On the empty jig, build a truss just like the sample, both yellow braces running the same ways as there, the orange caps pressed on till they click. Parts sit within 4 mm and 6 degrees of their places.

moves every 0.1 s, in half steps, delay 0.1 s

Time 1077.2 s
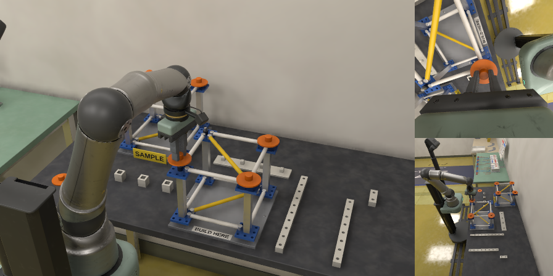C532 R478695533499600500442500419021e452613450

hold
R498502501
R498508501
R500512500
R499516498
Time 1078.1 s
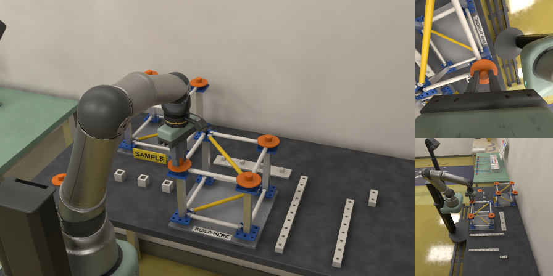C532 R477700533499600500442500419021e451612452

R500510500
R500512500
hold
hold
R499506498500500500515
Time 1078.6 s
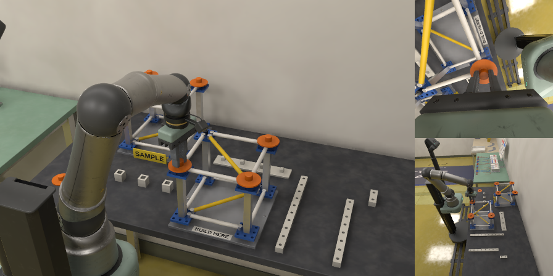C532 R477701533499600501442500419021e451612452

R499502498e507504495
R500498500
hold
hold
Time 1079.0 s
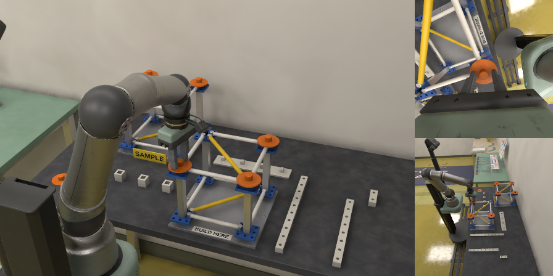C532 R477701533499600500442500419036e452612452

hold
hold
hold
R500488500
R498476501
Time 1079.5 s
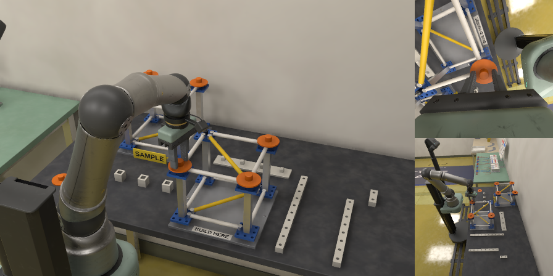C532 R477700533499600500442500419036e452612452

R489472505
R475474513
R450490526500498500500e497494512
R429508538500496500500e495490528
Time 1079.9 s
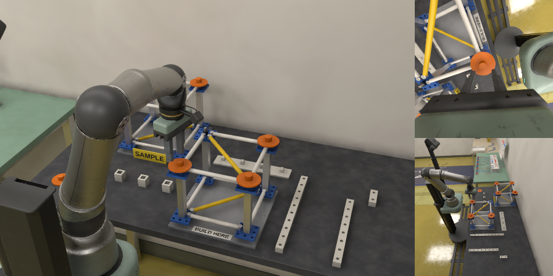C532 R473695535500600501442500419036e450612451

R415518544498496501500e488484542
R409522547500494500500e481480550
R409526547501494502500e476480554
R409528547501494502500e470480561
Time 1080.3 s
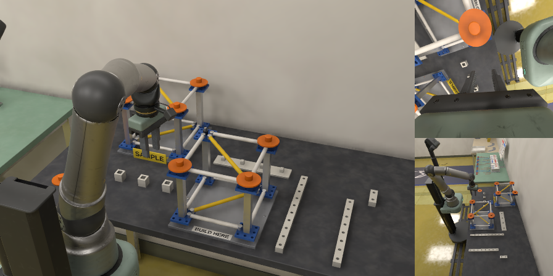C532 R454699545500600500445500416036e447608459

R410528548500492500500e461480565
R408528549500492500500e450482570
R408530549501492502500
R410530548503492501500
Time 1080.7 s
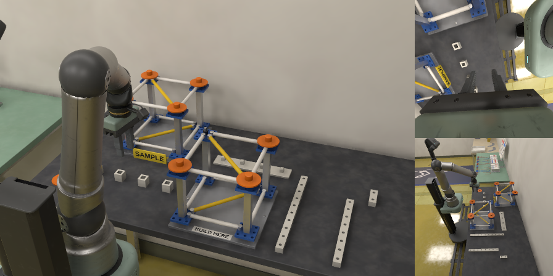C532 R434705556500600499450500413036e438604475

R409530547503492501500
R409532547501492502500
R410532548500492500500
R412534548500494500500
